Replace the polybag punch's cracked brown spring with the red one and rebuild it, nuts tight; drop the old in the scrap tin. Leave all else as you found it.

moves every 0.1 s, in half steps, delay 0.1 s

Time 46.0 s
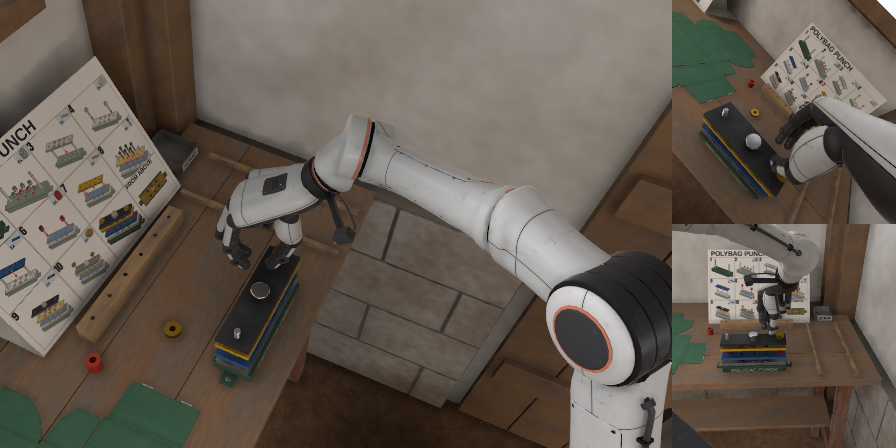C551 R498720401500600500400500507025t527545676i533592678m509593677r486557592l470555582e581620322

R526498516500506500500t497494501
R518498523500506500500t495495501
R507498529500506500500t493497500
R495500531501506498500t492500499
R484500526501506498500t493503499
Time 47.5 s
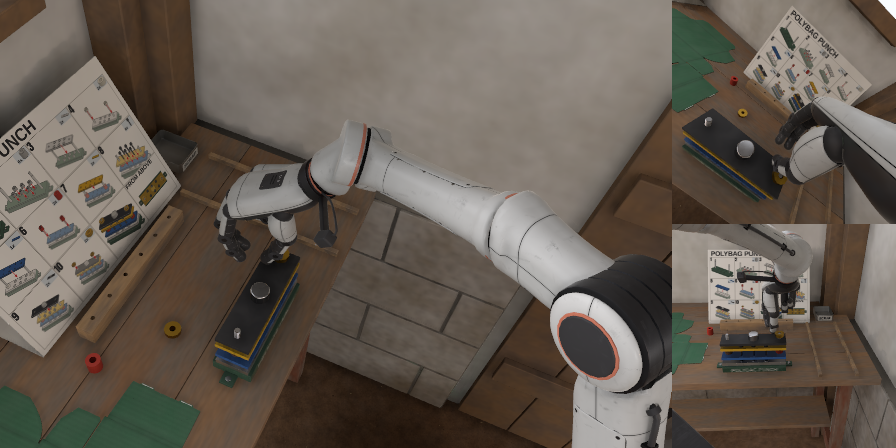C551 R496720404500600500403500525022t525549675i533592678m509593677r486557592l470555582e581619320

R530498500500506500500t499491502
R526498511500506500500t496496500
R521498518501506498500t493497500
R513498515t493500500
Rt493502500
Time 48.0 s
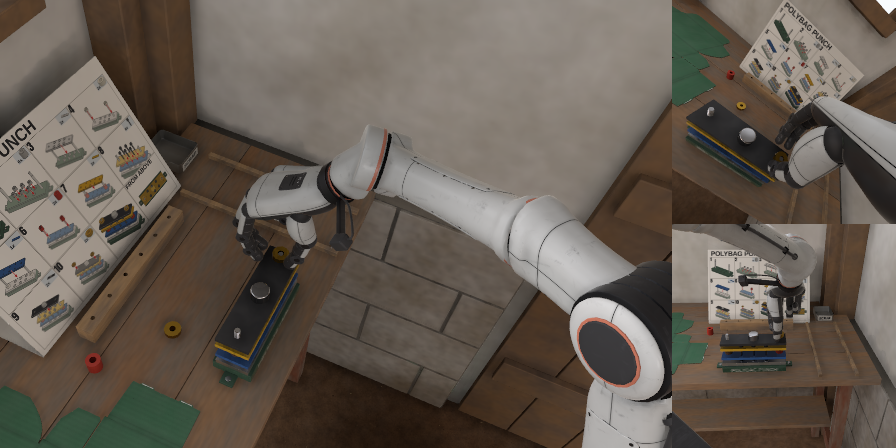C551 R503720405500600500405500530034t525536677i533592678m509593677r486557592l470555582e584617317

R500498500500500500500t494504499
R498498499t496505499
Rt497506499
R496498509500502500500t498507499
R495498522500504500500t500507499
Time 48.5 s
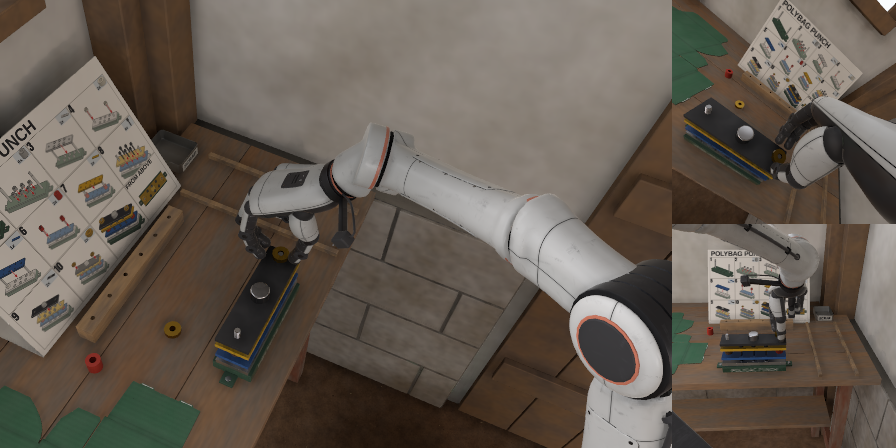C551 R503720406500600500405500531035t519536677i533592678m509593677r486557592l470555582e585617318

R487498525500504500500t501508498
R478498521500504500500t502508498
R471496511500506500500t503508498
R468498499500506500500t505507499
R470498484502506501500
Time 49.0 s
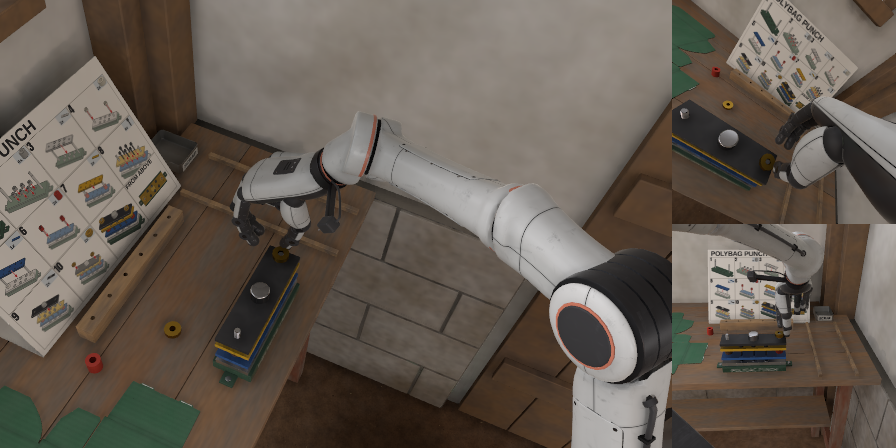C551 R499720412501600500406501535030t517541676i533592678m509593677r486557592l470555582e582620322

R476498476502506501500t506504500
R485498469500506500500t508500501
R496500465499506502500t508496502
R507500468t506493502
R517502472500504500500t503491502
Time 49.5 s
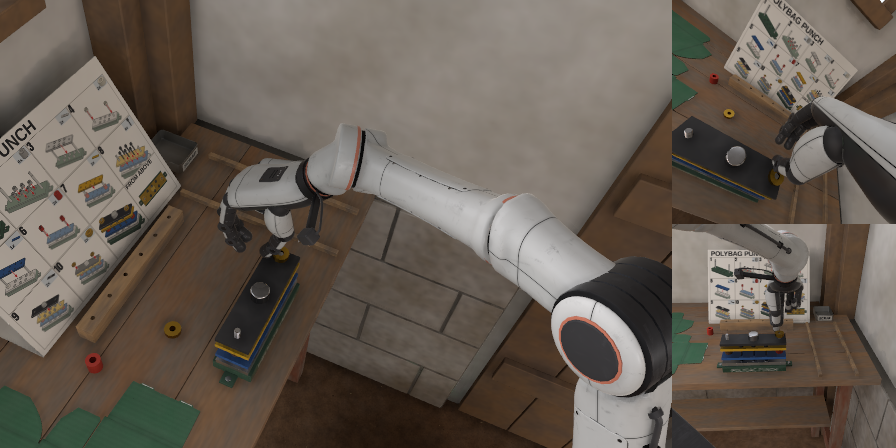C551 R495719407500600500408500540021t524549675i533592678m509593677r486557592l470555582e581618319

R525502483500506500500t500489502
R531500494500506500500t497489502
R530500507498506499500t495490502
R526498516t494493501
R517498525501504498500t493497500
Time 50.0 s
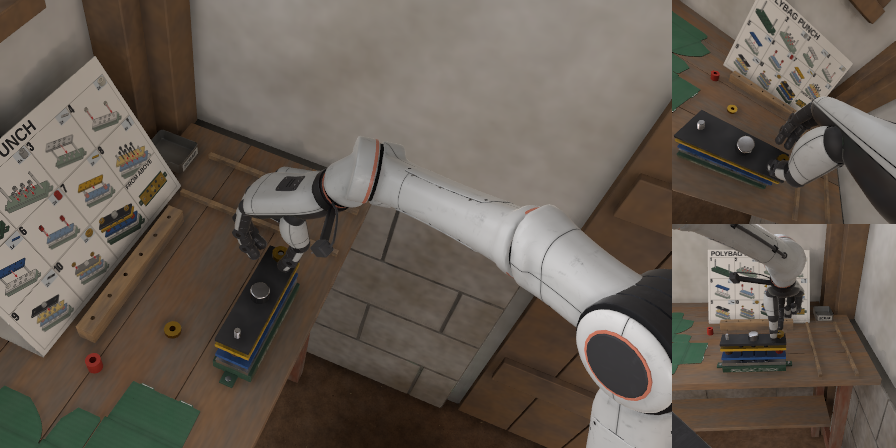C551 R502720405500600500411500545035t526536678i533592678m509593677r486557592l470555582e585616314

R506498527501506498500t495500499
R493498525500506500500t497503499
R484498521500504500500t499504499
R478498516502504501500t501506499
R472498505502506501500t503507499
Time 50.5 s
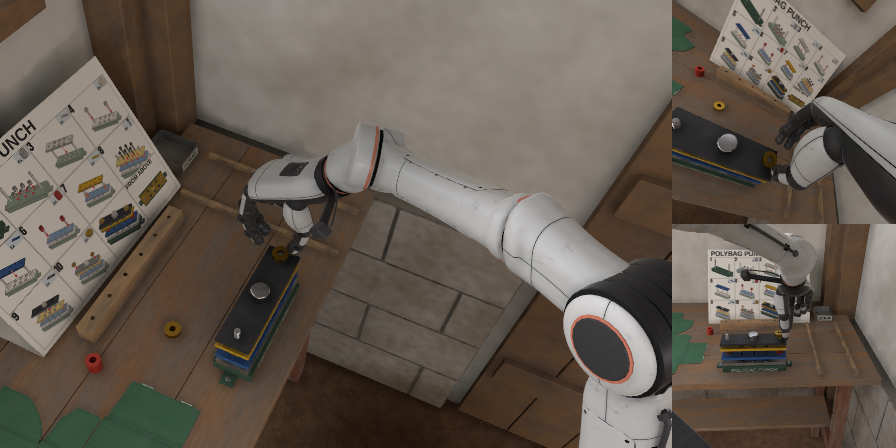C551 R501720412500600499413500549037t517534677i533592678m509593677r486557592l470555582e583618318

R471498492500506500500t505507500
R474498480500506500500t506505500
R482500470500506500500
R490500463500506500500t510498501
R505500465502506501500t507493502
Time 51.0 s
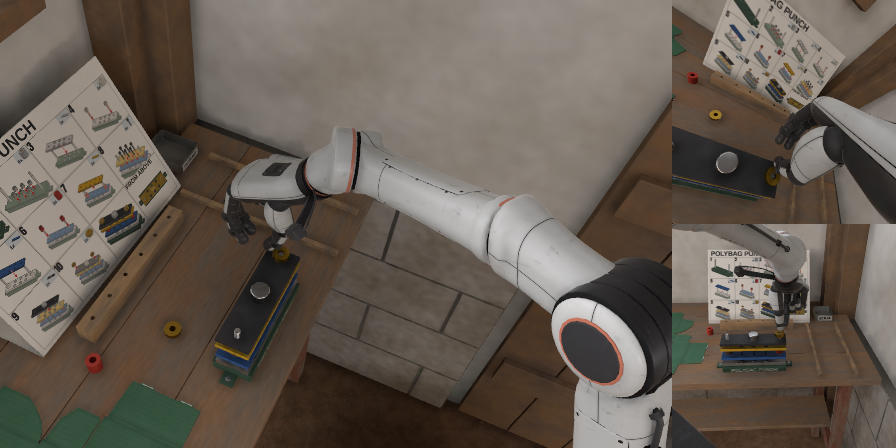C551 R495719410500600500415500553022t520549675i533592678m509593677r486557592l470555582e581618318

R517502470500506500500t503491502
R524500480500506500500t499491502
R528500491500506500500t497493501
R530498502500504500500t496496501
R528498510500504500500t496496500i500503500m500502500l500500501
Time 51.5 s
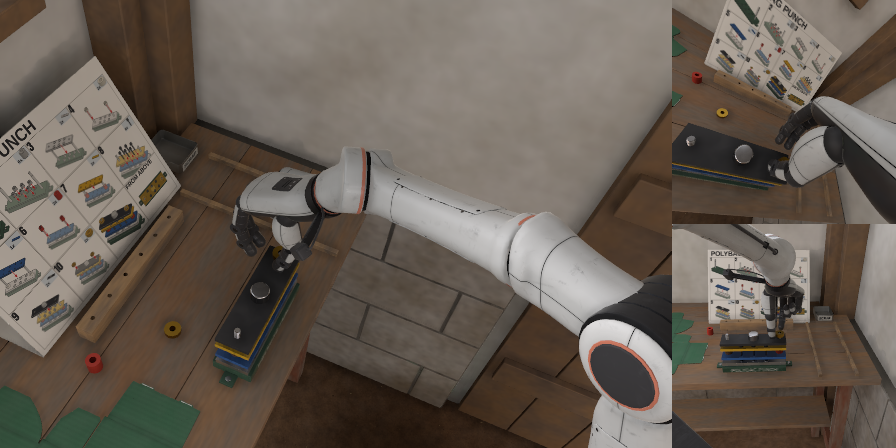C551 R500720405500600500418500558034t525537677i533592678m509593677r486557592l470555582e585615312

R523498503t496498500r500500501
R517498492t497500499r500500502l500500502
R510500491t499502499
Rt500503499
hold
